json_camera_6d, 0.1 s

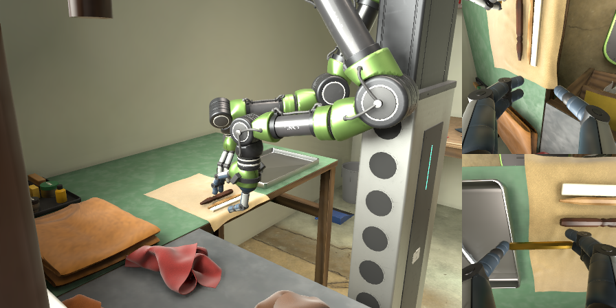R 14 67 1382, 1 95 31, -62 25 -75, 93, tips 0 -56 145, 12 49 147, -12 59 146. L -16 126 1137, -45 60 66, 56 77 -32, 48, tips 0 33 146, 12 -32 147, -12 -32 146. Base. Camera 534, -1 -95 -30
{"right": {"position": [0.014, 0.067, 1.382], "rotation": [0.785, 0.182, -0.592, -0.619, 0.246, -0.746], "gripper": 0.093, "thumb": [0.000, -0.056, 0.145], "index": [0.012, 0.049, 0.147], "middle": [-0.012, 0.059, 0.146]}, "left": {"position": [-0.016, 0.126, 1.137], "rotation": [0.698, -0.223, 0.681, 0.558, 0.766, -0.321], "gripper": 0.048, "thumb": [0.000, 0.033, 0.146], "index": [0.012, -0.032, 0.147], "middle": [-0.012, -0.032, 0.146]}, "base": [0.000, 0.000, 0.000]}

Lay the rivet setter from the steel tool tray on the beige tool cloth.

{"right": {"position": [-0.003, 0.079, 1.343], "rotation": [0.777, 0.184, -0.602, -0.630, 0.235, -0.741], "gripper": 0.075, "thumb": [0.000, -0.043, 0.146], "index": [0.012, 0.044, 0.147], "middle": [-0.012, 0.043, 0.147]}, "left": {"position": [-0.016, 0.126, 1.137], "rotation": [0.698, -0.222, 0.681, 0.557, 0.766, -0.321], "gripper": 0.048, "thumb": [0.000, 0.033, 0.146], "index": [0.012, -0.032, 0.147], "middle": [-0.012, -0.032, 0.147]}, "base": [0.000, 0.000, 0.000]}
